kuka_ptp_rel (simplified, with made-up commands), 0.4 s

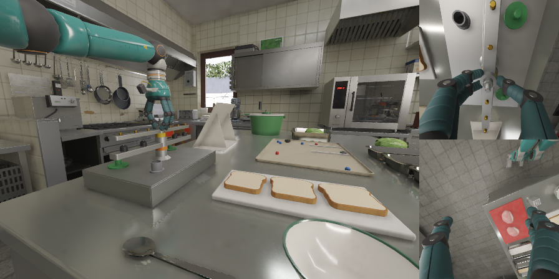R joints -3 147 14 63 -37 106 85, 385 -456 444, 0 0 -100, 0 100 0, 126, tips 0 -75 146, 12 74 147, -12 74 147. L joints 76 89 -58 60 -83 95 101, 469 603 172, 2 -1 -100, -35 94 -2, 20, tips 0 20 145, 12 -17 147, -12 -17 147. Torso joints 470. Base. Head 45 10. Camera 173 66 227, 70 70 -17, 71 -71 0

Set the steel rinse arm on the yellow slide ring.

L: GRIP(34.8)
L: SET_thumb({thumb_x 0.0, thumb_y 11.7, thumb_z 0.6})
L: SET_index({index_x 0.0, index_y -11.8, index_z 0.2})
L: SET_middle({middle_x 0.0, middle_y -11.5, middle_z 0.4})
